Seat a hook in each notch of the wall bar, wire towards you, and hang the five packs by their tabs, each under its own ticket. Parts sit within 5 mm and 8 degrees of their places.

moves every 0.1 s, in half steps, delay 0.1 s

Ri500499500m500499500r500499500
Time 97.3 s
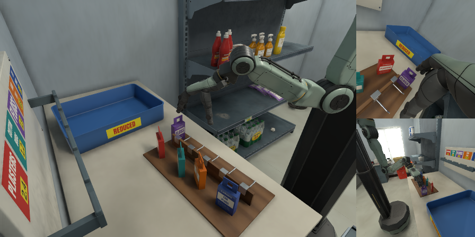C533 R512604414490599495419495558116t519487648i527625649m505626650r484626645e625580404

Ri501501499m500484501r500489502
Ri501499500r499484503
Ri500494501m498487502r496484502
Ri500491502m499485499r496484501
Rm500485499r497484500
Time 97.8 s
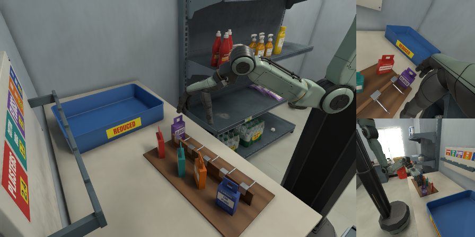C533 R512604414490599495419495558110t519487648i528621650m504610651r481609648e625580404

Ri500494501m501485498r500484499
Ri500495500m501485497r501485499
Ri500495500m501485496r502485498
Ri500496500m501486496r502485497
Ri499495500m501486495r502486496
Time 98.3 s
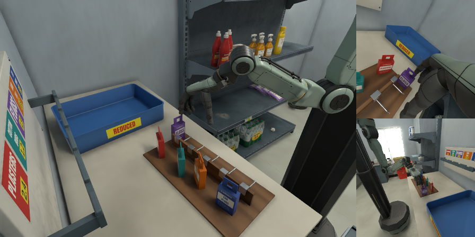C533 R512604414490599495419495558092t520487647i528611651m505584647r481585647e625580404

Ri499495500m500487494r502486495
Ri500496500m500487494r502486495
Ri500496499m500488493r502487494
R502498490502494502500m501488492r502487493
R507496475503486505500m501489492r502488493
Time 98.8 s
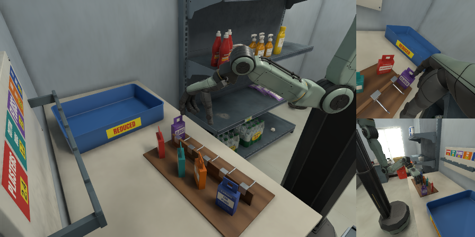C533 R512604413490599495418495558078t520487647i527604650m506564638r484563638e625580404

R512494458504478509500m501489491r501488492
R515490444506470511500m500490491r501489492
R518490438507466514500m500491490r502489491
R516490438507464514500m500491490r503490491
R516492438507464514500m500492490r501491490
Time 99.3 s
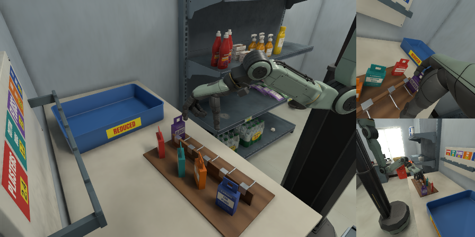C533 R515602400481598497408483534070t520487647i527603650m507548623r487544626e634580404

R516490438507464514500m500493489r501491490
R516492438507464514500m501493489r500492489
R516490438507464514500m500495491r501494490
R516490438506464511500m500498493r500497493
R516492438506464511500m500500495r500499494
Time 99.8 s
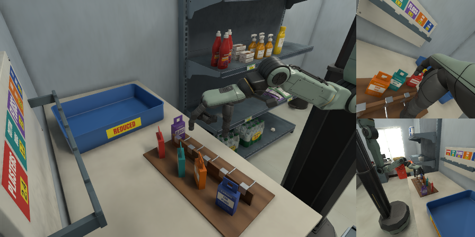C533 R519599383470595497405470499064t520487647i527603650m507537607r488532609e645580405

R516492440507466514500m500501495r500500495
R516492440507466514500m500501495r500500495
R516490440508464512500m500501496r500500495
R516490438508464512500m500501496r500500495
R514492440506464513500m500502496r500501496
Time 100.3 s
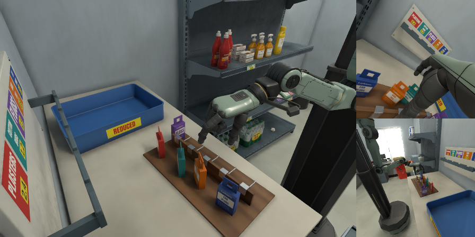C533 R523596365460592494415461466065t519487647i527603650m507538599r488531601e649580407

R514492440506464513500m500502496r500501496
R516492440508464512500m500502496r500501496
R516492438508464512500m500502496r500501496
R514490438508464512500r500501496
R514490440508464512500r500501496
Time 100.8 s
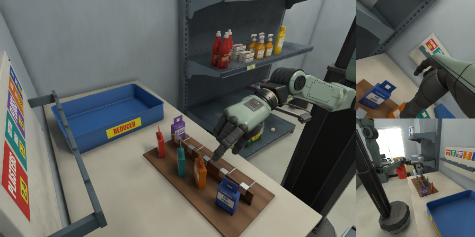C533 R527594348452587486437455437067t519487647i527603650m507541592r488533594e649580408

R514490440508464512500r500501496
R514492440508464512500r500502496
R513492445508468512500r500502496
R508494459506474509500r500502496
R505496474503484505500r499502496
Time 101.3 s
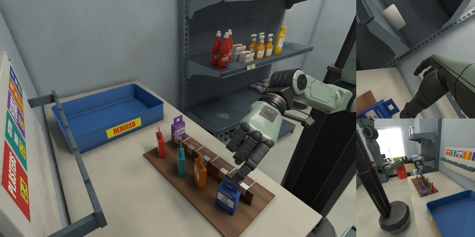C533 R531591332448582478465456417067t519487647i527603650m507542592r488535588e643580406

R502498490r499502496
Rr499502496
Rr500502497
Rr500502498
B500500498
B500500494
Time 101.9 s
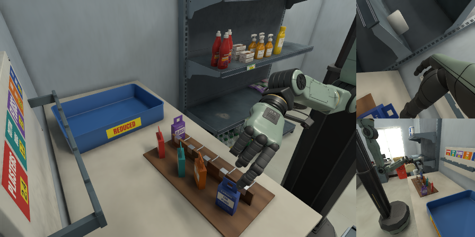C533 R531590330448582476470456415067t519487647i527603650m507542592r487539582e641580406

B500500488
B500500481
B500500475
B500500469
B500500464
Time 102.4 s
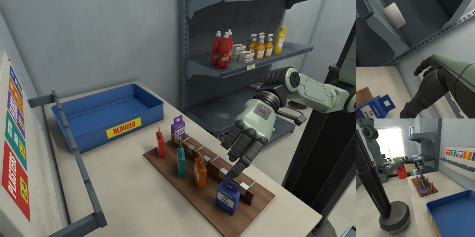C533 R527590337447582479465456417067t519487647i527603650m507542592r487540581e641580406

R500500502 B500500459
B500500455
B500500450
B500500446
B500500442
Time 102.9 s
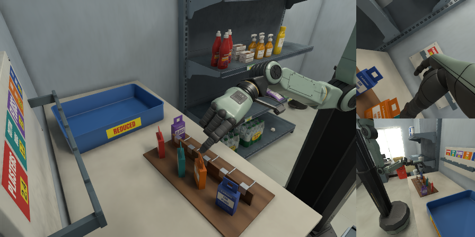C533 R516590359444582488452456424067t519487647i527603650m507542592r487540581e640580409

B500500439
R498500502 B500500436
B500500435
B500500433
B500500432
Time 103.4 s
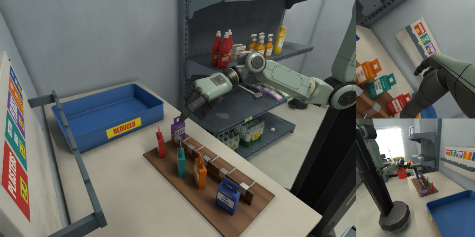C533 R506591393443582501435456438067t519487647i527603650m507542592r487540581e638580412

B500500431
B500500432
B500500432
B500500433
B500500435
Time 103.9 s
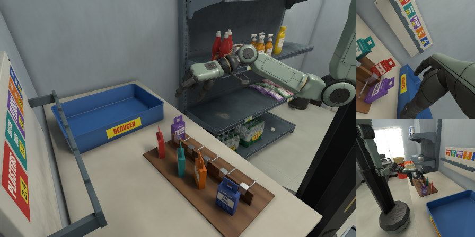C533 R506591433445582516421456457067t519487647i527603650m507542592r487540581e638580417

B500500438
B500500441
B500500444
B500500447
B500500451
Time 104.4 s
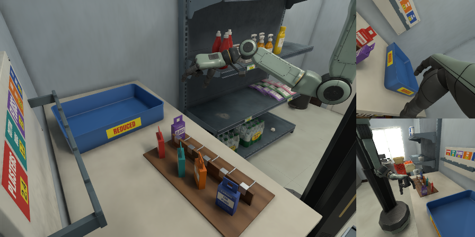C533 R514591467450582528413456476067t519487647i527603650m507542592r487540581e639580420

R500500497 B500500456
B500500461
B500500466
B500500472
B500500478
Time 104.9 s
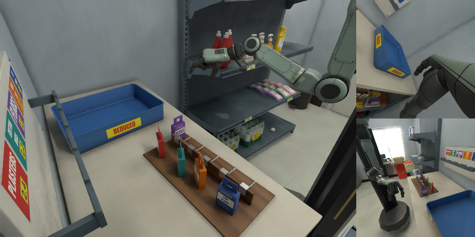C533 R524591489456582536411456491067t519487647i527603650m507542592r487540581e640580423

B500500484
R498498499 B500500489
hold
R498500499
hold
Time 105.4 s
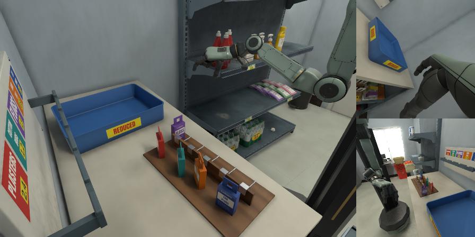C533 R528590496458582539410456496067t519487647i527603650m507542592r487540581e640580424

hold
hold
Rt502511501
Rt504521503
Rt504535504
Rt503534501
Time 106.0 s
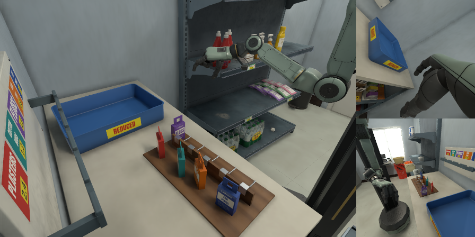C533 R528590496458582539410456496061t521493649i527603650m507542592r487540581e640580424

Rt503533499
Rt504532495
Rt504531493
Rt504526492
hold
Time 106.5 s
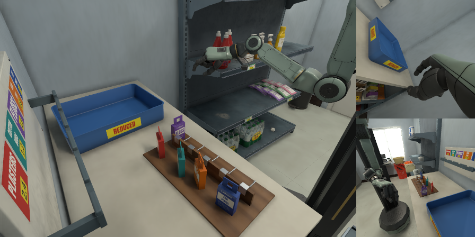C533 R528590496458582539410456496006t527548647i527603650m507542592r487540581e640580424

Rt501507497
hold
hold
E507500
E526499
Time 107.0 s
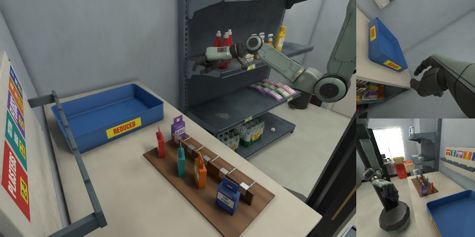C533 R528590496458582539410456496000t529564642i527603650m507542592r487540581e640580424

E555498
E587497
E616496
E637495
E649495
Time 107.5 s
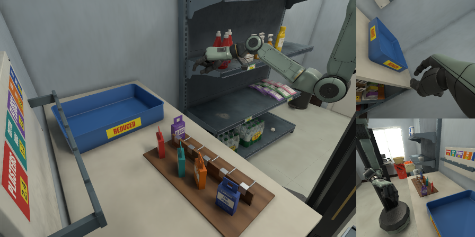C533 R528590496458582539410456496000t529564642i527603650m507542592r487540581e640580424

E650495
E640495
E621496
E593497
E559498
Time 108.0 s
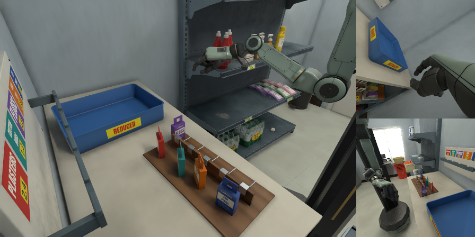C533 R528590496458582539410456496000t529564642i527603650m507542592r487540581e640580424

hold
hold
hold
hold
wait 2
R494502475500494500500
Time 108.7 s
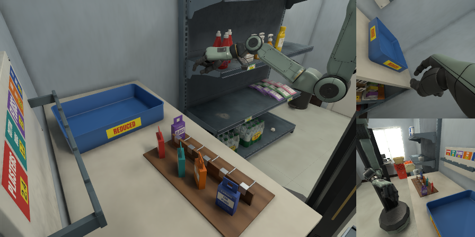C533 R528590496458582539410456496000t529564642i527603650m507542592r487540581e640580424

R488506447500488500500
R482508424500482500500
R477510407500478500500
R477512399500476500500
R476512399497476501500
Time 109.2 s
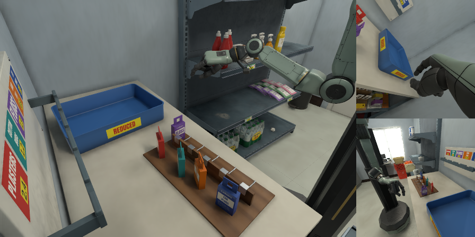C533 R524592480454582534411456484000t529564642i527603650m507542592r487540581e644580421

R476512399497476501500
R476512399498476499500
R476510399498474499500
R476512399497474501500
R476512399499476502500
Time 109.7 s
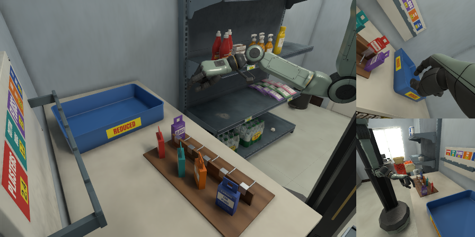C533 R517595452448582522417457465000t529564642i527603650m507542592r487540581e648580422

R476512399500476500500
R474510398498474499500
R474512398497474501500
R474518402497476501500
R478526410498476499500
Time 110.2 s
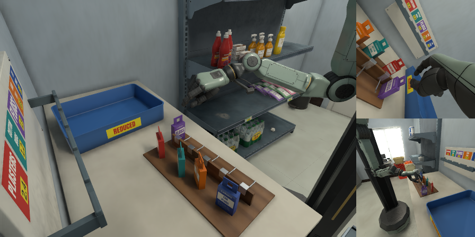C533 R510599423444582510427457447000t529564642i527603650m507542592r487540581e646580425

R485538440498482499500
R492544474497488501500
R498528495
hold
R500500500
